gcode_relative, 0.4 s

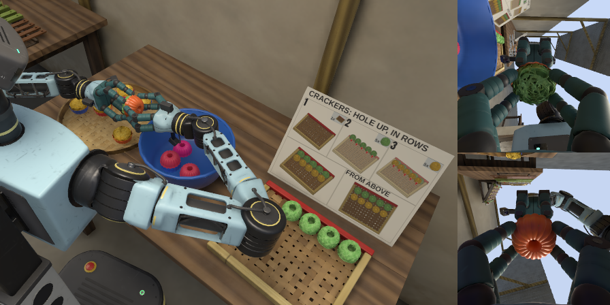R 368 -59 234, 6 99 -9, -100 6 0, 43, tips 19 -29 130, 19 30 131, -19 30 131, -19 -29 131. L 371 -30 231, -6 -99 8, 1 8 100, 38, tips 19 27 130, 19 -28 131, -19 -28 131, -19 29 131. Base. Camera -223 -549 908, 62 22 -75, 40 -91 6

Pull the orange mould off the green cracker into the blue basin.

T1 G91 G1 X-0.4 Y-34.6 Z-7.5 A-7.0 B0.6 C-0.1 S28.1
T2 G91 G1 X0.0 Y0.0 Z0.0 A0.0 B0.0 C0.0 S23.9
